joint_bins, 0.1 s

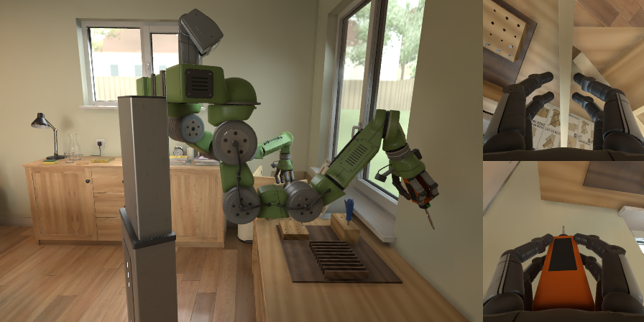R joints 25 7 70 64 55 -137 -41, 589 -420 1102, 53 -19 -83, 34 94 1, 29, tips 19 -22 145, 18 23 144, -18 26 146, -18 -25 146. L joints 13 57 12 31 44 -124 -59, 691 332 918, 2 -1 -100, -1 100 -1, 30, tips 18 22 146, 18 -24 147, -18 -24 147, -18 23 146. Torso joints 680. Base. Camera -260 -839 1362, 49 85 -20, 87 -50 1

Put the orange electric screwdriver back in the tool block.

128 128 128 128 128 128 128 29 128 128 128 128 128 128 128 128 128 128 128 128 128 127 133 127 132 122 132 76 128 128 128 128 128 128 128 128 128 128 128 128 128 128 128 128
